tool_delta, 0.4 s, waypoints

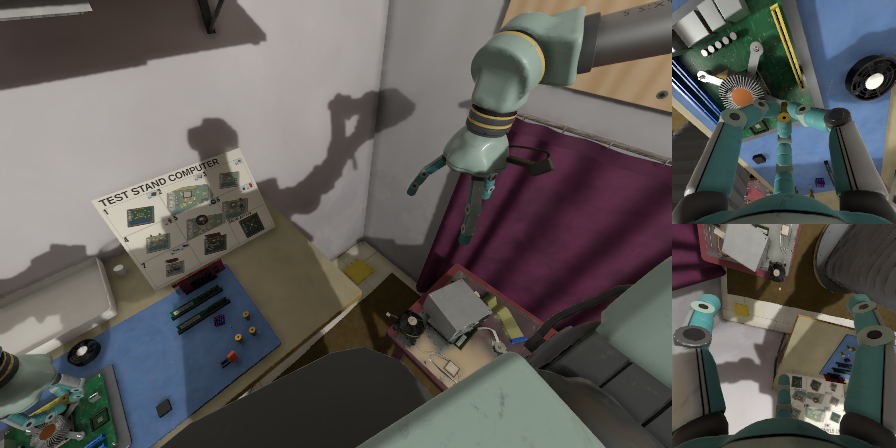R 220 328 374, 0 100 0, -90 0 -43, 142, tips 0 -82 147, 71 41 147, -71 41 147. L -529 610 122, 0 100 0, -74 0 68, 9, tips 0 13 145, 11 -6 146, -11 -6 145. Base. Camera 1473, 0 71 70, 100 0 0

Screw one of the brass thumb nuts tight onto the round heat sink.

R500500500500500500500 L500501500500500626491t500490495i489508493m511507493 B500500500
